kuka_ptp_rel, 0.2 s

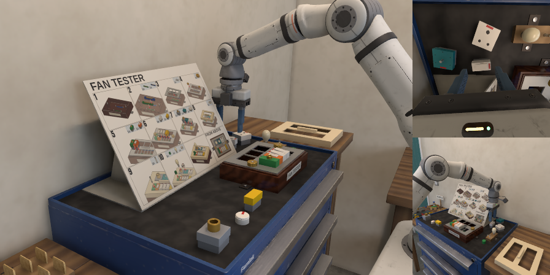R joints 8 35 76 0 69 71, 673 -87 70, 0 0 -100, -98 -19 0, 57. Torso joints 476. Camera 48 828 389, 59 -75 -30, -78 -62 1

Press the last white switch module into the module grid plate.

PTP_REL {A1 -0.08, A2 1.00, A3 1.42, A4 0.00, A5 -2.40, A6 0.08}
